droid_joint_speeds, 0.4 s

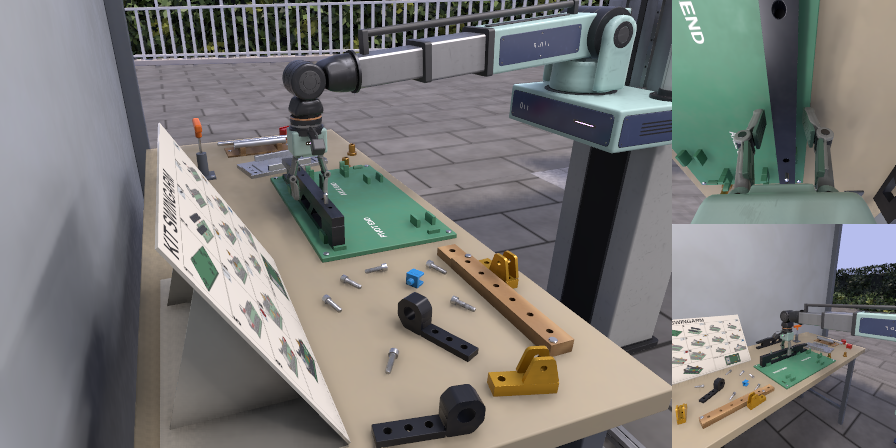R joints -3 86 123 123 0 -86 -87, 754 34 853, 0 0 -100, 100 -1 0, 48. Torso joints 642. Base. Camera 1010 989 1237, -28 -86 -43, -95 32 -3

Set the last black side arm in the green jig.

[0.01, 0.14, 0.003, 0.003, 0.00, -0.14, -0.01, 0.50, 0.000, 0.000, 0.000, 0.000]
